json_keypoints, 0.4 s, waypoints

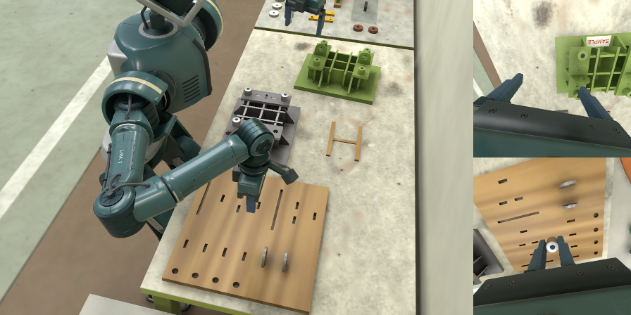R 362 -331 998, 0 0 -100, 0 -100 0, 22. L 360 440 1019, -1 1 -100, 93 -36 -1, 110. Base. Camera 500 -1037 1875, -17 68 -71, 97 25 0
{"right": {"points": [361.5, -331.5, 1118.4, 361.6, -310.1, 998.5, 361.5, -352.6, 998.4]}, "left": {"points": [360.3, 438.7, 1139.5, 420.1, 416.2, 1018.9, 298.9, 463.2, 1020.0]}, "base": [0.0, 0.0, 0.000]}

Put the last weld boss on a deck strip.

{"right": {"points": [360.7, -179.8, 1117.7, 360.8, -168.8, 997.7, 360.8, -189.2, 997.6]}, "left": {"points": [360.3, 438.7, 1139.6, 420.2, 416.0, 1019.0, 299.0, 463.0, 1020.1]}, "base": [-0.1, 0.0, 0.000]}
